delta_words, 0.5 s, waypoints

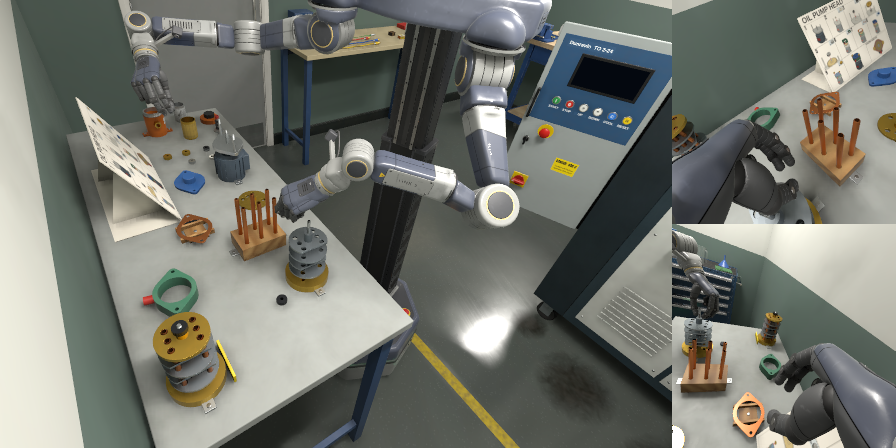R -426 463 970, 36 91 -22, 7 -26 -96, 30, tips 15 24 124, 24 70 125, 6 69 125, -10 40 66, -21 39 60. L -56 586 709, -9 94 34, 96 0 27, 15, tips 16 -33 123, 23 -62 125, 6 -64 124, -10 -40 65, -21 -39 59. Base. Camera 1613, 5 66 75, 100 -8 0

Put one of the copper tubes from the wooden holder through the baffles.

R right 0 close 1t500500500i500500500m500500500r500500500l500500500 L left 56 up 9 away 64 tipnear 6 cw 19 open 3t500502501i500498500m500501500r500500501l500501501 B500500500
